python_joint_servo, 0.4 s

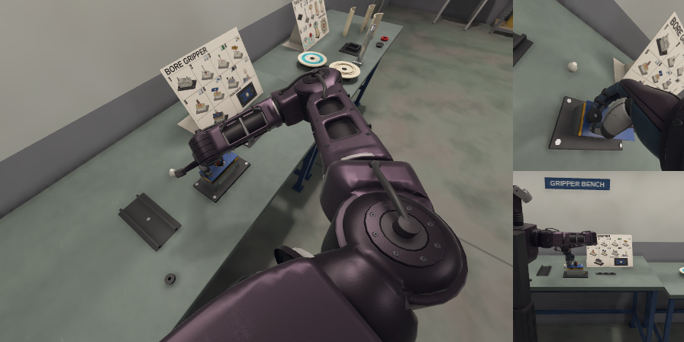R joints 82 43 -108 114 41 -69 91, 486 -122 99, -10 1 -100, 99 -10 -10, 20, tips 6 20 104, 20 52 105, 5 54 106, -8 33 50, -18 33 45. Torso joints 758. Base. Camera 109 -44 617, 45 -33 -83, -60 -80 0
arm.servo_j([1.429, 0.752, -1.879, 1.982, 0.720, -1.205, 1.591])
arm.gripper.move(0.020)
arm.move_thumb(0.006, 0.020, 0.104)
arm.move_index(0.020, 0.052, 0.105)
arm.move_middle(0.005, 0.054, 0.106)
arm.move_ring(-0.008, 0.033, 0.050)
arm.move_little(-0.018, 0.033, 0.045)
torso.move(0.758)
base.move(0.000, 0.000, 0.000)

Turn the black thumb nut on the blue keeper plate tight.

arm.servo_j([1.427, 0.754, -1.878, 1.979, 0.725, -1.199, 1.587])
arm.gripper.move(0.032)
arm.move_thumb(0.012, 0.017, 0.104)
arm.move_index(0.020, 0.061, 0.106)
arm.move_middle(0.005, 0.061, 0.106)
arm.move_ring(-0.008, 0.034, 0.052)
arm.move_little(-0.018, 0.033, 0.049)
